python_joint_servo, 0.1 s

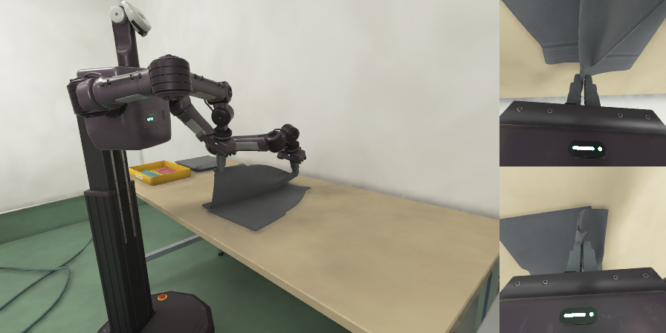R joints 97 13 -98 106 -71 15 126, 349 59 183, -18 18 -97, -83 50 25, 3. L joints 30 23 -19 73 44 -98 21, 585 411 84, 6 39 -92, -85 50 15, 5. Torso joints 765. Base. Camera 754 -955 455, -27 93 -24, 96 26 -5
right.servo_j([1.697, 0.234, -1.715, 1.856, -1.231, 0.254, 2.205])
right.gripper.move(0.003)
left.servo_j([0.521, 0.404, -0.339, 1.279, 0.771, -1.716, 0.370])
left.gripper.move(0.005)
torso.move(0.765)
base.move(0.000, 0.000, 0.000)

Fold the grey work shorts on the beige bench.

right.servo_j([1.698, 0.234, -1.714, 1.860, -1.232, 0.253, 2.209])
right.gripper.move(0.000)
left.servo_j([0.517, 0.406, -0.338, 1.286, 0.773, -1.718, 0.369])
left.gripper.move(0.000)
base.move(0.011, -0.007, 0.000)
